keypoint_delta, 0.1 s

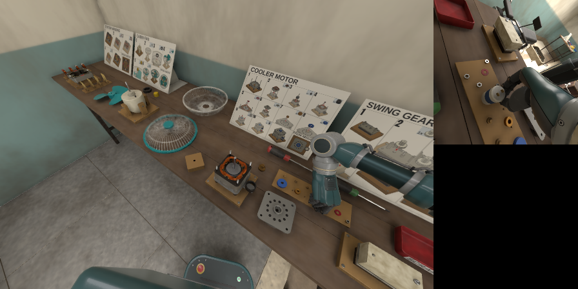R 349 537 188, -1 100 0, 6 0 -100, 6, tips 15 33 125, 24 52 125, 6 57 125, -10 41 58, -22 41 53. Base. Camera 565, 0 76 65, 100 0 0

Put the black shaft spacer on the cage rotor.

R497461499504499497500500509t501513496i499496498m500493497r500501498l500500499 B500500500
